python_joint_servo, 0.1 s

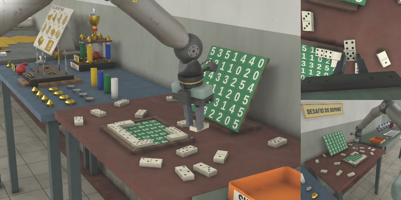R joints 23 50 12 81 -7 42 -28, 667 -153 65, 16 4 -99, 29 -96 0, 27. Torso joints 501. Base. Camera -6 -1122 475, 46 84 -28, 88 -48 0
arm.servo_j([0.403, 0.877, 0.216, 1.407, -0.120, 0.730, -0.489])
arm.gripper.move(0.027)
torso.move(0.501)
base.move(0.000, 0.000, 0.000)

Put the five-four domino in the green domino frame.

arm.servo_j([0.369, 0.760, 0.170, 1.644, -0.091, 0.601, -0.348])
arm.gripper.move(0.000)
